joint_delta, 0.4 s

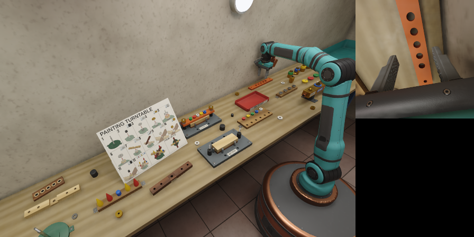R joints -35 13 87 0 80 73, 655 415 83, -1 0 -100, 61 79 -1, 56. Base. Camera -840 478 840, 69 34 -64, 36 -93 -11

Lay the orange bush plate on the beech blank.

R503506520498472498500 B500500500
